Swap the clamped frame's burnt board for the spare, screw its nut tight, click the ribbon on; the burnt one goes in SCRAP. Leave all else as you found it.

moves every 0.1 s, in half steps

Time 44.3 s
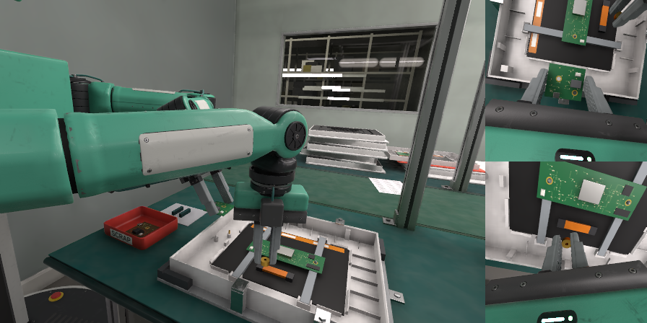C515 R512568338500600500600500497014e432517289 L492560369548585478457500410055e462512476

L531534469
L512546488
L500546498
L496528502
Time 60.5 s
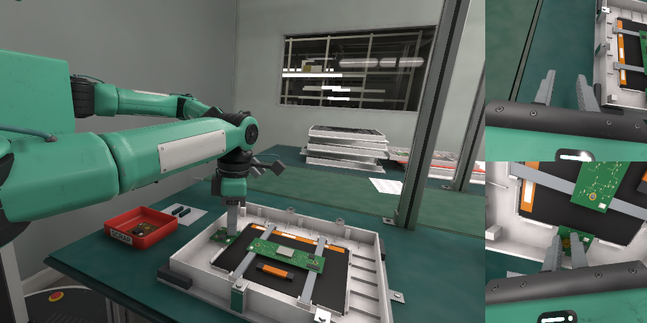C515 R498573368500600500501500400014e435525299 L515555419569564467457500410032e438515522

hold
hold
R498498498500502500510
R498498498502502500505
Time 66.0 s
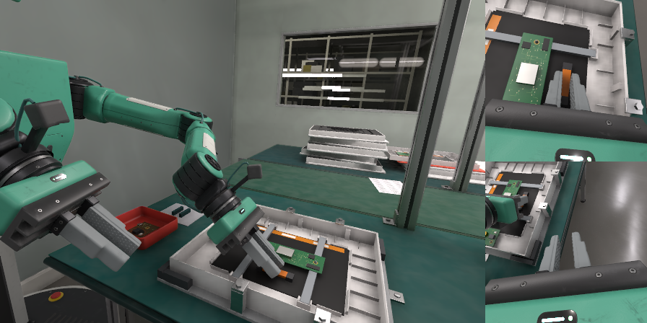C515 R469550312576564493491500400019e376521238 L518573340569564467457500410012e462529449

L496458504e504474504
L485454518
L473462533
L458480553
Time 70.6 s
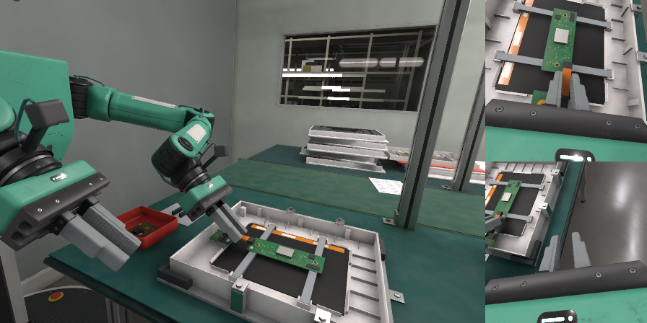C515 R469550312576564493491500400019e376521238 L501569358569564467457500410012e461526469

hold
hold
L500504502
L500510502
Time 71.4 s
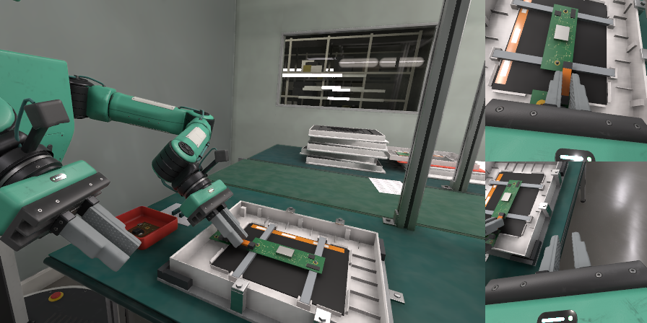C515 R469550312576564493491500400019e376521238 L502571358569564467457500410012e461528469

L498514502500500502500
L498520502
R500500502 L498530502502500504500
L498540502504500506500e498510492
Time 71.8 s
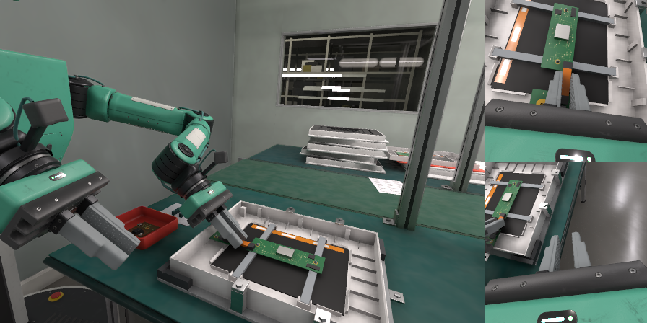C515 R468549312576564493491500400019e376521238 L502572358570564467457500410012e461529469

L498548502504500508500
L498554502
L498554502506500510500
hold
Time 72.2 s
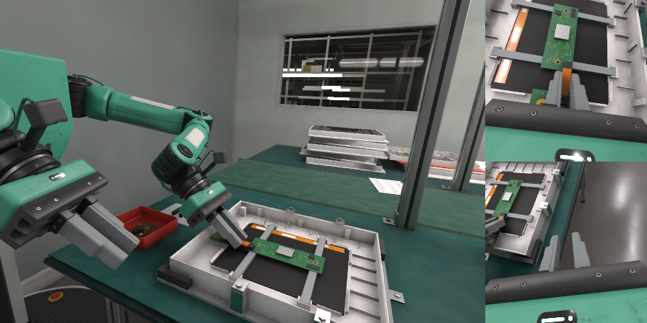C515 R468550312576564493491500400019e376521238 L502572358570563467457500410013e461529468

hold
hold
L498532502504500506500
L500514502502500504500
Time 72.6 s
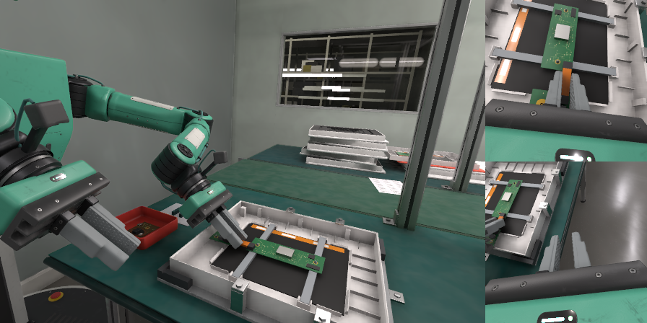C515 R469550312576564493491500400019e376521238 L502572358570564467457500410013e461529468

L500504502
L500498500500500502500
L500496500
hold
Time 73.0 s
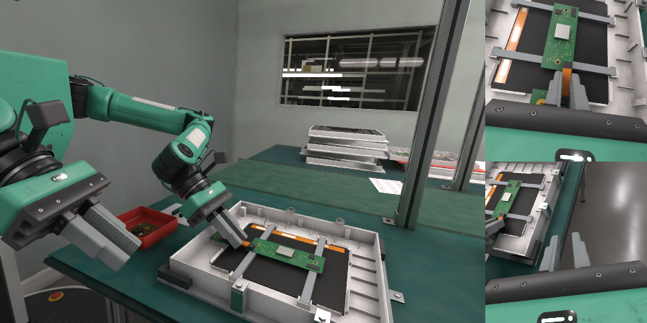C515 R469550312576564493491500400019e376521238 L502572358570564467457500410013e461529469

hold
L500496500500500502518
hold
hold
L498498502
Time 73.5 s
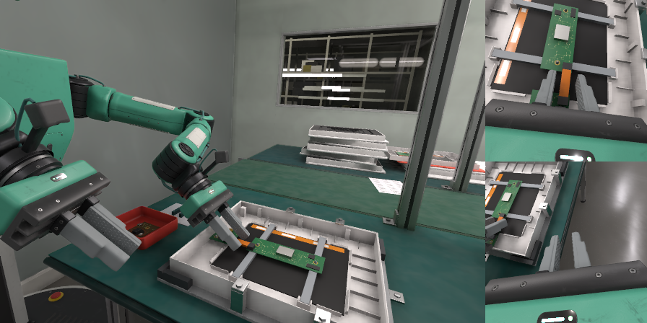C515 R469550312576564493491500400019e376521238 L502572358569564467457500410031e461528469

L498494502
L498476502
L496454504e506470500
L490440508
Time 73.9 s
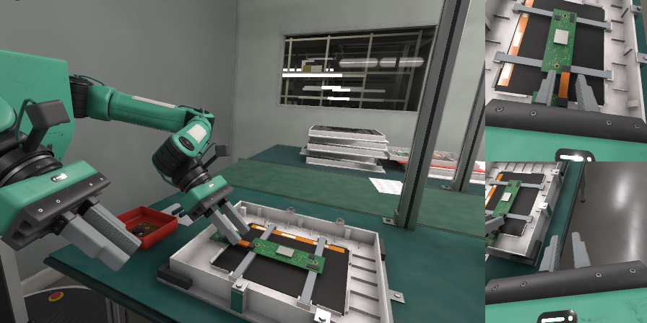C515 R469550312576564493491500400019e376521238 L502567358569565467457500410031e462526469

L480432511
L461430519
L447424524
L439422528e499460520
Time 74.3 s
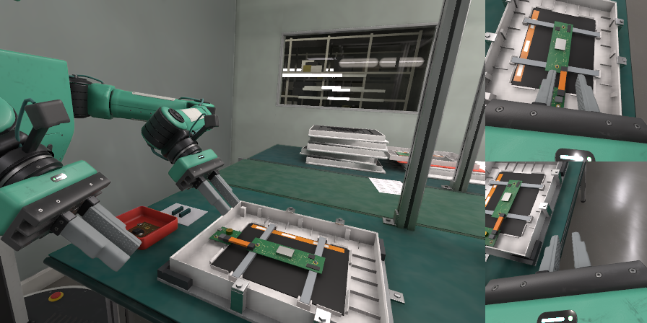C515 R469550312576564493491500400019e376521238 L494553362569565467457500410031e462518472

L441426528e500458516
L451440523e500464510
L463458517
L482476511
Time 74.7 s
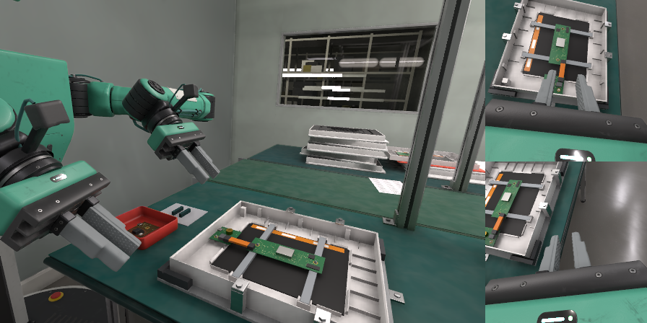C515 R469550312576564493491500400019e376521238 L484540366569564467457500410031e462511475

hold
hold
hold
hold
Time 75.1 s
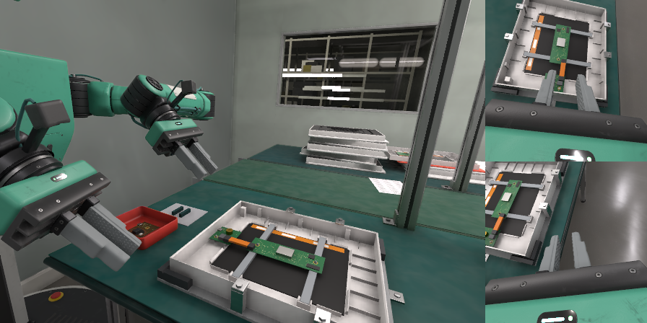C515 R469550312576564493491500400019e376521238 L484539367569565467457500410031e462510476

hold
hold
hold
hold
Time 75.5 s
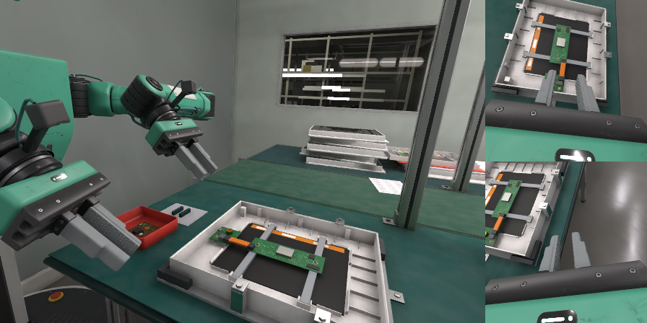C515 R469550312576564493491500400019e376521238 L484539367569565467457500410031e462510476

hold
hold
hold
hold
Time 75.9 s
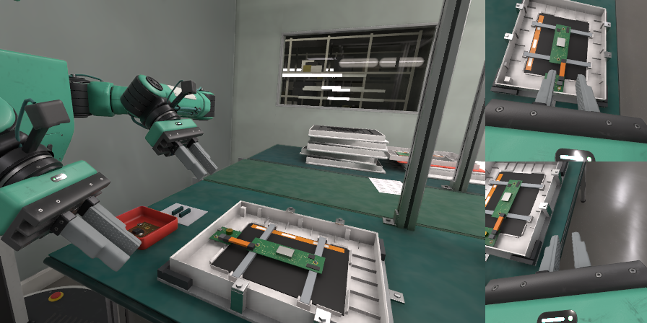C515 R469550312576564493491500400019e376521238 L484539367569565467457500410031e462510476

done
